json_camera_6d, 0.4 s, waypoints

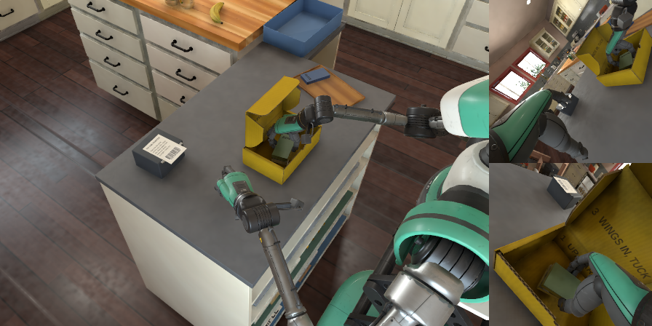R 128 -56 1332, 3 59 81, -93 -28 24, 50, tips 15 13 124, 24 78 126, 7 78 125, -10 43 56, -22 42 51. L -30 84 1048, -27 36 89, 23 92 -30, 92, tips 15 7 124, 24 -100 125, 6 -100 125, -10 -40 66, -21 -40 60. Base. Camera 1871, 0 -65 -76
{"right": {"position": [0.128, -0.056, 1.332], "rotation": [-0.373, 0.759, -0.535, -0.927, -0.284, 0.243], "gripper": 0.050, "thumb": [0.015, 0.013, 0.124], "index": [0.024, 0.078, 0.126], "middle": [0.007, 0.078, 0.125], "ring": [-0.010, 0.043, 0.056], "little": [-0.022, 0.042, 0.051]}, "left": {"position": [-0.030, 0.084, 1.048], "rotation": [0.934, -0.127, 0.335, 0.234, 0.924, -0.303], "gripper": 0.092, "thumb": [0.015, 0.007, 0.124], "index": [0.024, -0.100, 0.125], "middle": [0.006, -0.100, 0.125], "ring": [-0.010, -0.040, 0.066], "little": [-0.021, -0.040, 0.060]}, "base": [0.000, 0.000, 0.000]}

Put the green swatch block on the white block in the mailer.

{"right": {"position": [0.128, -0.056, 1.332], "rotation": [-0.372, 0.759, -0.535, -0.928, -0.284, 0.243], "gripper": 0.058, "thumb": [0.015, 0.009, 0.124], "index": [0.024, 0.083, 0.125], "middle": [0.007, 0.083, 0.125], "ring": [-0.010, 0.041, 0.056], "little": [-0.021, 0.042, 0.051]}, "left": {"position": [-0.030, 0.084, 1.048], "rotation": [0.931, -0.131, 0.340, 0.239, 0.924, -0.300], "gripper": 0.092, "thumb": [0.015, 0.007, 0.124], "index": [0.024, -0.100, 0.125], "middle": [0.006, -0.100, 0.125], "ring": [-0.010, -0.040, 0.066], "little": [-0.021, -0.040, 0.060]}, "base": [-0.001, 0.000, 0.000]}
